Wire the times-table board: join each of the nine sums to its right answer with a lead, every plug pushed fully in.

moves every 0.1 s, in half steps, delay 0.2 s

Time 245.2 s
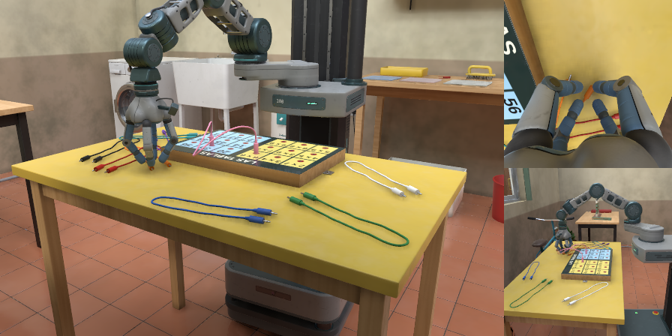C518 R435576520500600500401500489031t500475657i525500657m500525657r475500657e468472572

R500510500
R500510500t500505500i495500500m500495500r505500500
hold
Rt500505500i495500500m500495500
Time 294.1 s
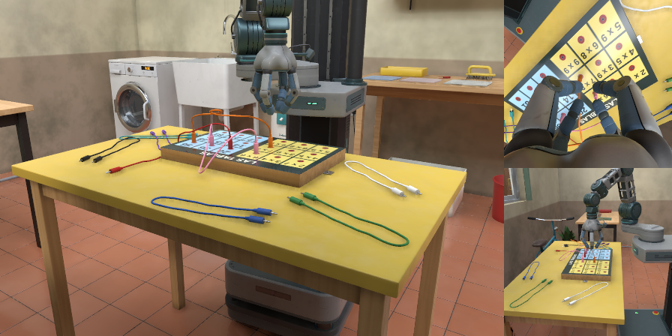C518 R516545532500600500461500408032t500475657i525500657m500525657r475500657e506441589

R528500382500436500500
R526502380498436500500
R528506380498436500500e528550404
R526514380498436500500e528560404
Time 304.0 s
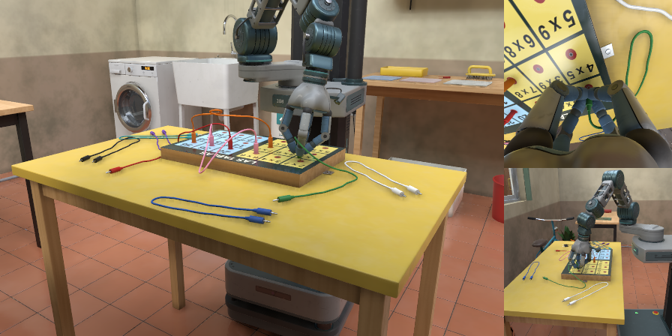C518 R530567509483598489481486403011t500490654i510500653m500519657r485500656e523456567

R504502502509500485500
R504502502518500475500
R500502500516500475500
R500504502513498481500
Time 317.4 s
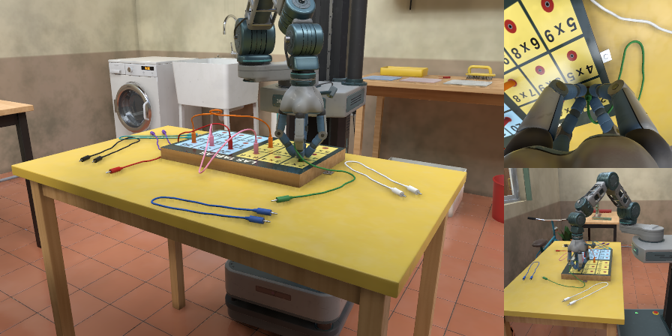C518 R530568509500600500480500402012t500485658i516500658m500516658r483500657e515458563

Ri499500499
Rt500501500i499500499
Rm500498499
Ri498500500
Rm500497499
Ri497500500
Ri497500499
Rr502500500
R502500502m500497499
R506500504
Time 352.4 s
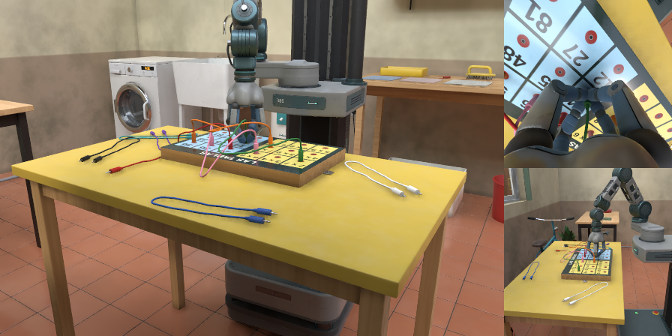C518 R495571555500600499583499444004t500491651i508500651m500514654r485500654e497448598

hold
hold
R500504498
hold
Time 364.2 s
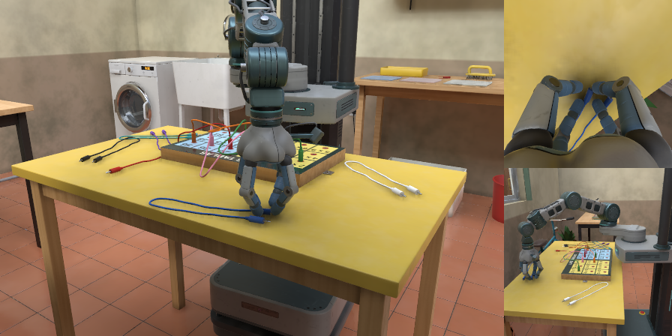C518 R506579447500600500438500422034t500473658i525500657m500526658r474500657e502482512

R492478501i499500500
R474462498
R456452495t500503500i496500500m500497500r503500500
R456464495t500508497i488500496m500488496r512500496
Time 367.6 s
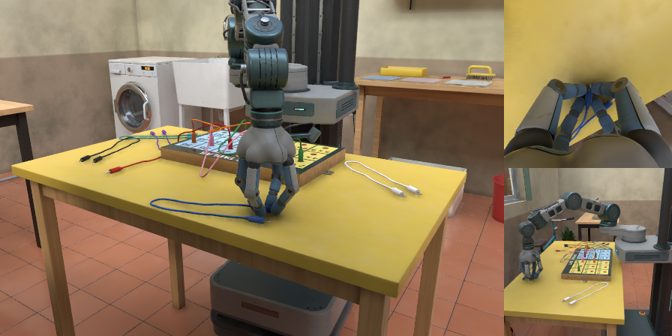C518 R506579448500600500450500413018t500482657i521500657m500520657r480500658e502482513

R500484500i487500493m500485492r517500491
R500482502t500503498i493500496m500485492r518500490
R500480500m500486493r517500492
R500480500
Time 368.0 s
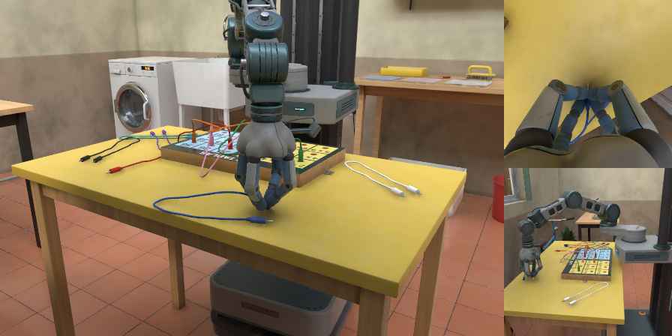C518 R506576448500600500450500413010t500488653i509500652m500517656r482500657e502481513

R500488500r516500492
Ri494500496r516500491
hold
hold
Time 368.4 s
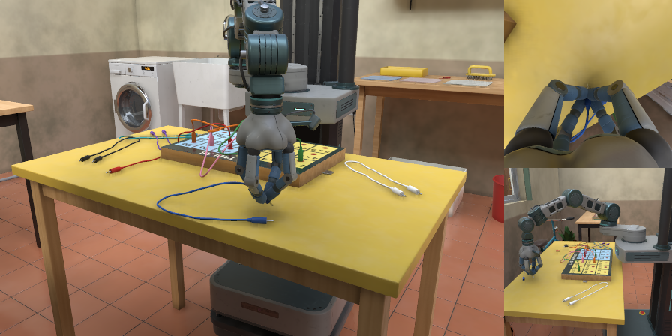C518 R506573448500600500450500413010t500488653i509500652m500517655r483500657e502479514

R500492500
R500482500
R500460504t500499501i499500500m500492496r511500495
R501438514498498502500
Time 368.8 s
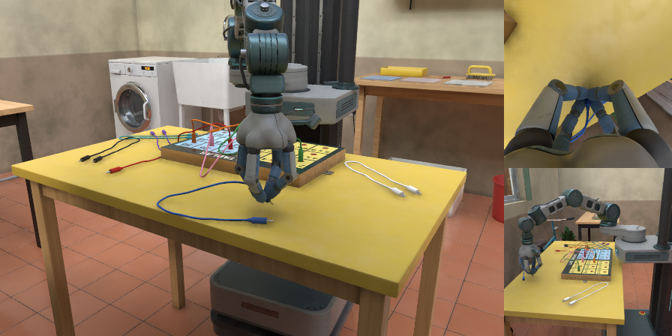C518 R506572448500600500450500413010t500488653i510500652m500517655r483500657e502479514

R505418538496494506500
R511410567495490510500t500501500i497500499m500490496r512500494e505424580
R516410593491488515500t500502499i495500498m500489495r514500493e509416606
R518416611491486517500t500504498i493500496m500487493r515500492e508414624
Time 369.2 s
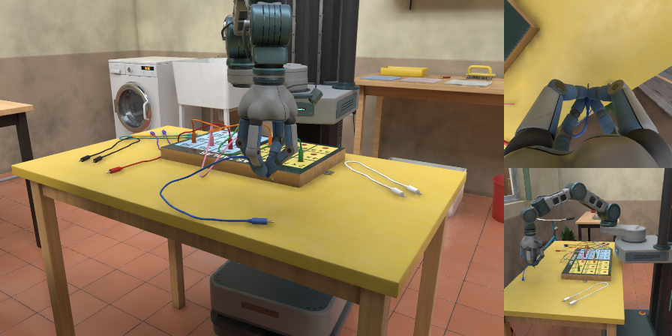C518 R507556456496600497454495411012t500487654i510500653m500518656r482500657e502466525

R518434621491484519500m500486492r516500491
R518456621491484521500
R518480621494486522500t500503498
R518496621494486522500
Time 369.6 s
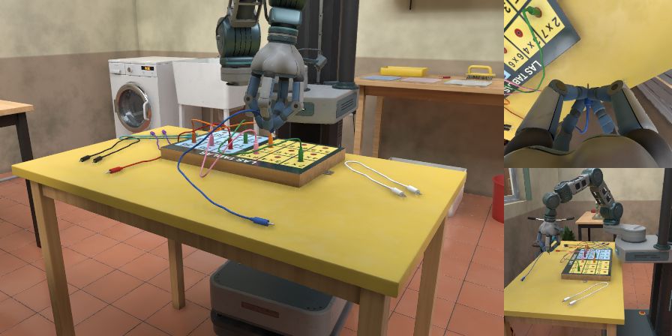C518 R510542476486598489464484408010t500488654i509500653m500517656r483500657e503453545

R516506621494486522500
R516514617495486522500
R515534603495488520500
R514552585497490516500
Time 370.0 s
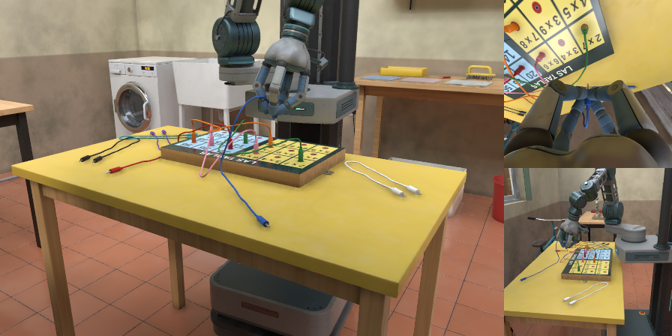C518 R514542505470593479479472406010t500488653i509500652m500517655r483500657e505442569

R508566556499494510500
R504572528500496504500
R503570510
R502560504
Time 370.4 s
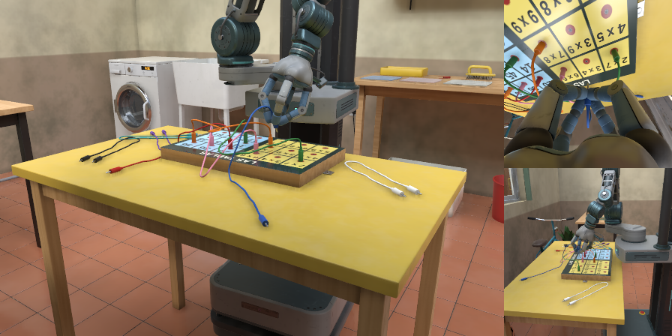C518 R515553517464590475486469406010t500488653i509500652m500517655r483500657e509443572

R500540500
R500520500500500500500
R500506500
R500502500
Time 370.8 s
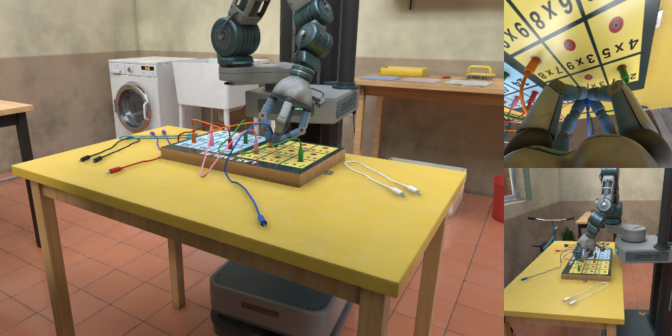C518 R516564517464590476486469406010t500488653i509500652m500517655r483500656e515447567

hold
hold
R500500500
hold
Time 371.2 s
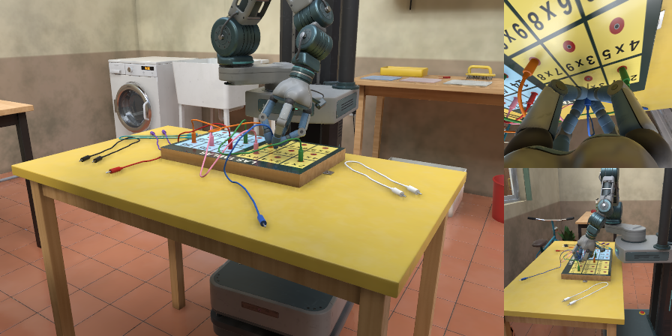C518 R516564517464590476486469406010t500488653i509500652m500517655r483500656e516448566

hold
R504506502
R508510503
R504512500
R498510496
R494510494
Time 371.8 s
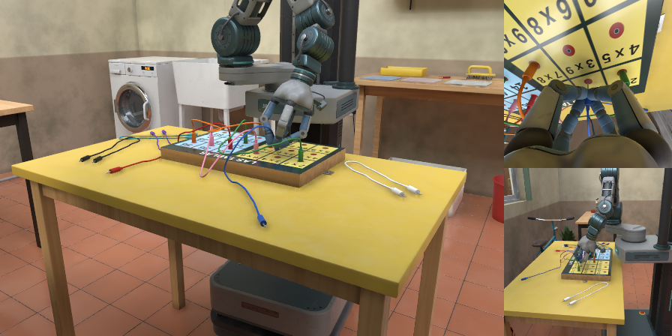C518 R517566518464590476486469406010t500488653i509500652m500517655r483500656e517448566

R494510496
R494508496
R494506498
R496506498
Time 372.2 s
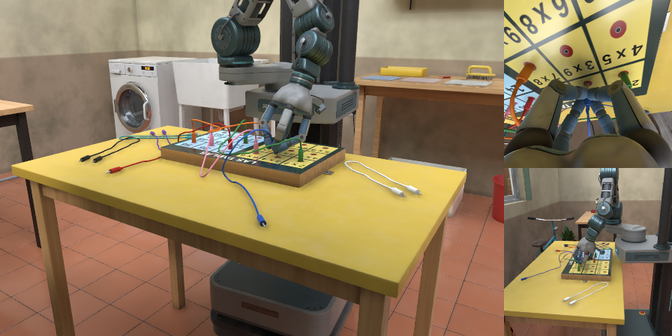C518 R516568517464590476486469406010t500488653i509500652m500517656r483500657e518450564

R500508502502500500500
R502506502507500491500
R502504504513500481500
R504502504518500473500
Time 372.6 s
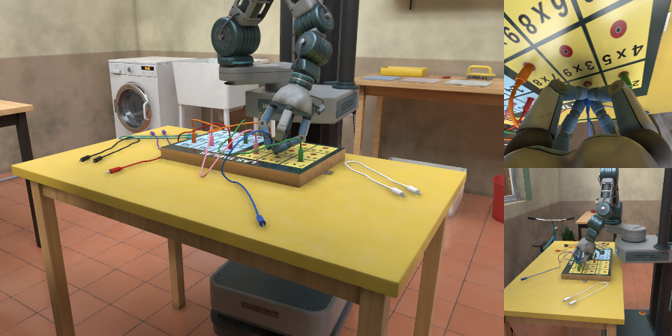C518 R516568517466591477486471405010t500488653i509500652m500517655r483500656e517449564

R506500506522500468500
R504500504524500466500
R502500502522500466500m500488494
R500500502516500473500
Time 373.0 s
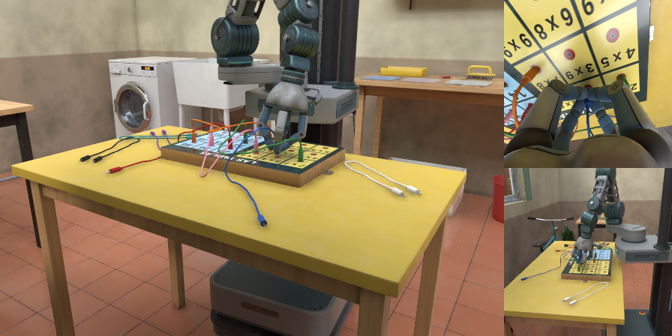C518 R517568518483598489481486403008t500488653i510500652m500516654r484500656e509447564

R500502500511498481500
R500504502507498489500
hold
R502504502
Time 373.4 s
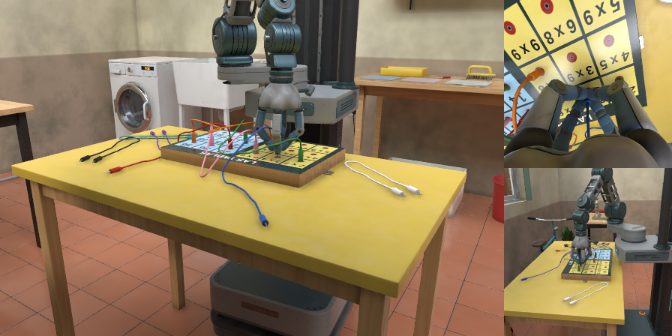C518 R517568518499600499480499402008t500488653i510500653m500515654r484500655e501447562

hold
hold
Rt500509494i483500489m500478487r524500485
R502502502t500517488i472500478m500467476r535500474
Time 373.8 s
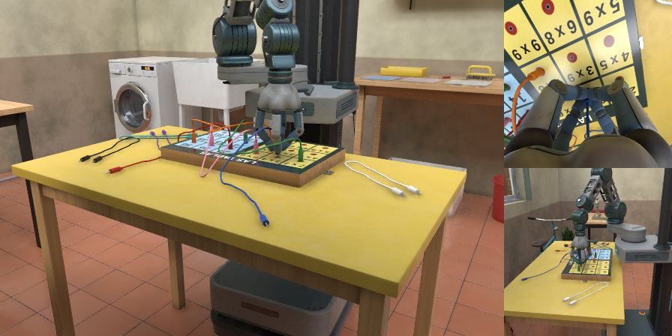C518 R517568518500600500480500402008t500488653i510500653m500515654r484500655e500447561

R502504502t500517488r536500473
R502508502i472500478m500467476
R502514502
R502518502
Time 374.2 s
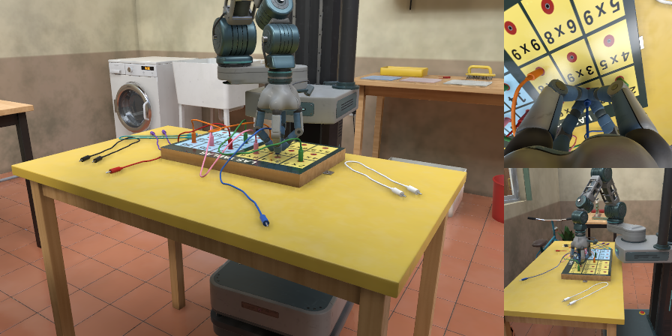C518 R517568518500600500480499402005t500490652i509500652m500514654r485500655e500448561

R502520504m500468476
R502524504
R502526502
R500526502
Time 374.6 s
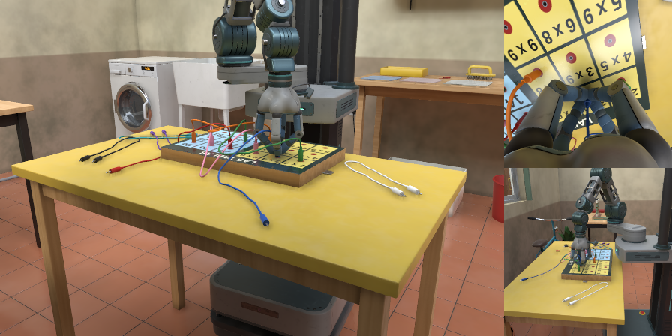C518 R517570518500600499480499402005t500490652i509500652m500514654r485500655e501448560

R500530502t500516490
hold
R500530504
hold
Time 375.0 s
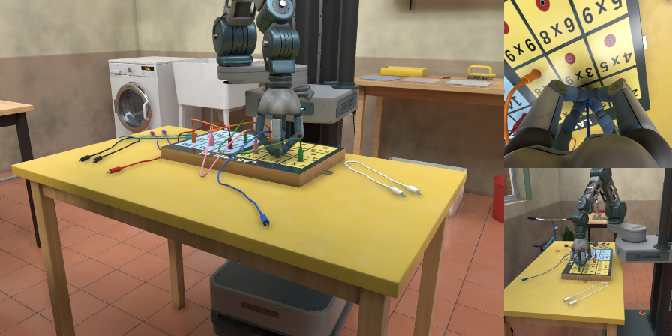C518 R517571518499600499480499402005t500490652i509500652m500514653r485500655e501449559

R500522504
R500512504
R500508504
R500504502
hold
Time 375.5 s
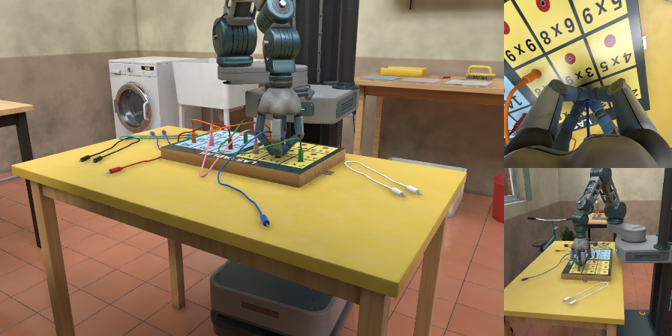C518 R517571518499600499480499402005t500490652i509500652m500514653r485500655e501449560

R500504502
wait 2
R500500502
R500496502
hold
Rm500468476
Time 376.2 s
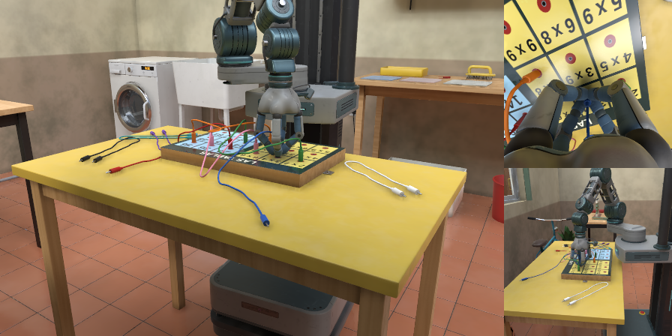C518 R517570518499600500480500402005t500490652i509500652m500514654r485500655e501448560

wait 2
R500498502t500508495i485500490m500482489r520500488
R500500500t500501500i499500500m500501500r499500500
Rt500498500i502500500m500502500r498500500
Rt500496500i504500500m500504500r496500500
hold
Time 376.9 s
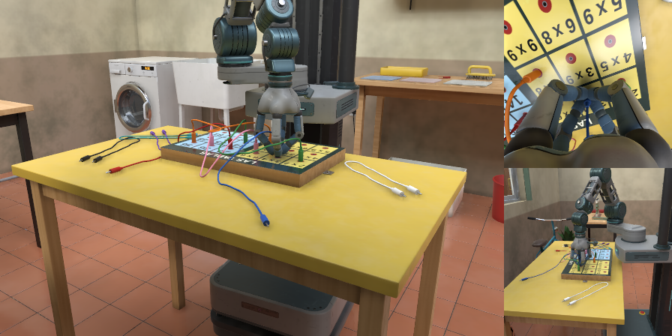C518 R517570518500600500481500402008t500489653i510500653m500516654r483500656e501448560

hold
R500496500t500497501i505500501r498500500
R500490500t500494503i508500503m500504502r496500501
R500482500t500492504i509500504m500505503
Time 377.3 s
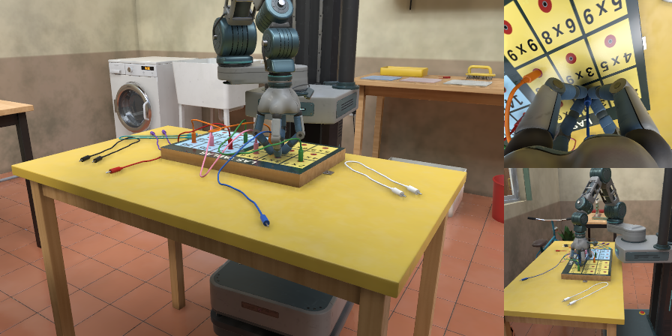C518 R517570518500600500481500402014t500485652i513500653m500519654r480500655e501448560

R500476500t500493504i508500504m500505503r496500502
R500476500t500495502m500504502
R500476500i503500501
R500460500
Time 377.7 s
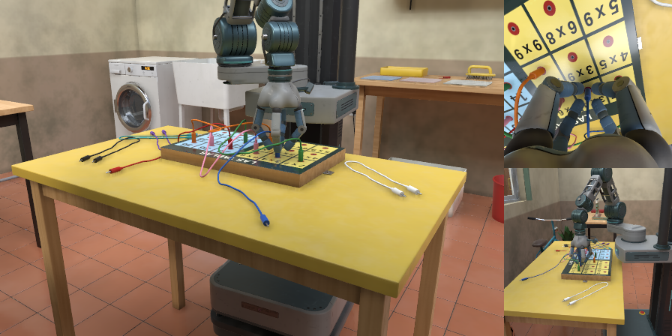C518 R517566518500600500481500402027t500477657i523500657m500523657r476500657e500447562

R500436496500502500500i502500500r499500500
R497420484500510500500m500501500
R494418466500520500500
R485438433502538500500t500499500
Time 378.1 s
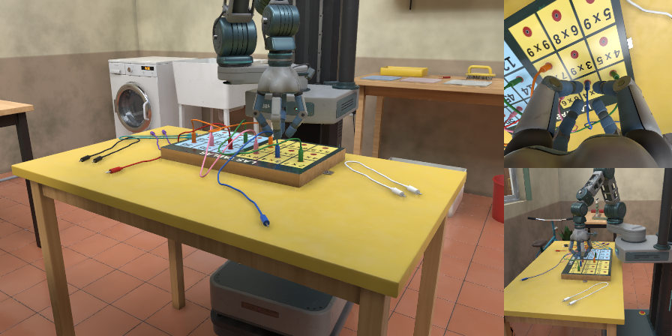C518 R517556517500600500479500402030t500475657i525500657m500525657r475500657e498443567

R479462401502554500500
R476484379500566500500
R473496374500570500500e506540405
R471508372500572500500e505548397
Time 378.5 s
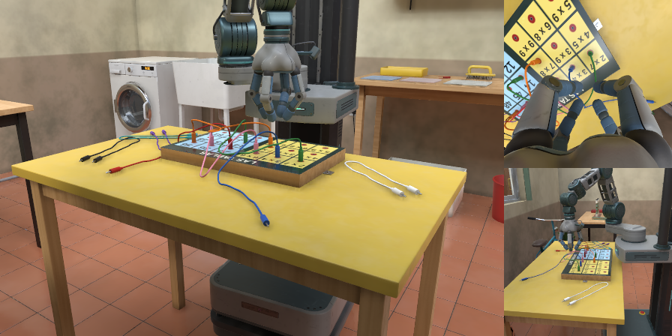C518 R514544501500600500450500413032t500474657i526500657m500525657r475500657e496443564

R469520372498572502500e507554395
R471540370498572502500
R469558372498570500500
R468574376498568500500
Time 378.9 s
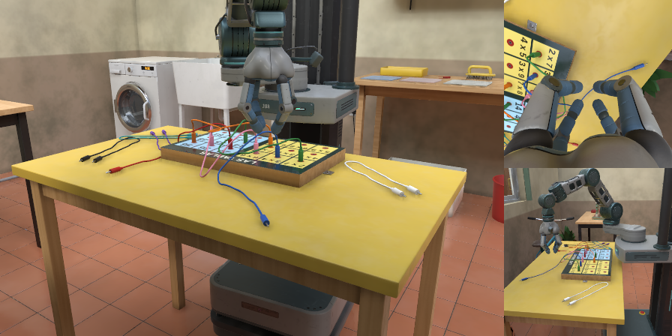C518 R508546474500600501414501450032t500474657i526500657m500525657r475500657e497452543

R470580386498564500500
R478576411496550502500
R484566441496534502500
R492544470496518500500
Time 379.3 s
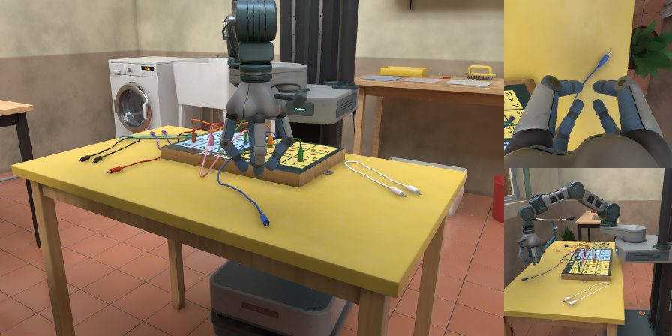C518 R501563448500600502400500499032t500474657i526500657m500525657r475500657e499473515

R497522488
R500508498
R502504500
hold
